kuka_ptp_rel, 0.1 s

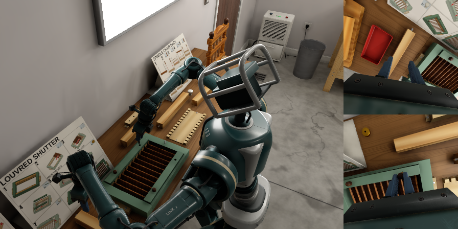R joints 105 17 -109 99 -93 71 -97, 479 -22 107, 26 0 -96, -1 -100 -1, 15. L joints 106 77 -94 103 -84 100 -138, 410 414 185, 1 0 -100, 27 -96 0, 43. Torso joints 379. Base. Camera -104 829 1075, 34 -70 -63, -89 -46 3

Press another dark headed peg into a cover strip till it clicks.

R: PTP_REL {A1 -0.26, A2 0.00, A3 -0.21, A4 0.21, A5 -0.39, A6 -0.22, A7 0.33}
R: GRIP(0.5)
